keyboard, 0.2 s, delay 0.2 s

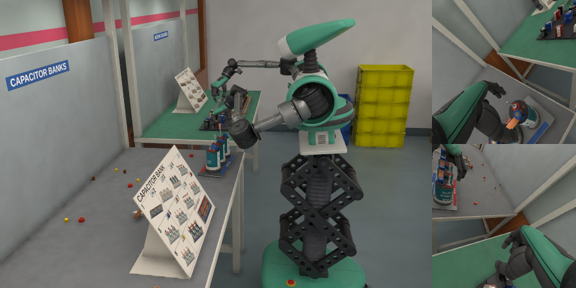R 4 561 2207, -1 100 0, -87 -1 -50, 16, tips 15 25 124, 15 69 125, 6 44 74, -10 40 66, -21 39 59. L 15 613 1844, 1 100 0, 85 -1 -53, 81, tips 15 1 124, 24 -95 125, 6 -94 125, -9 -40 66, -21 -39 60. Base. Camera 784, -1 36 93, 100 3 0

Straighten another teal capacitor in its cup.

-
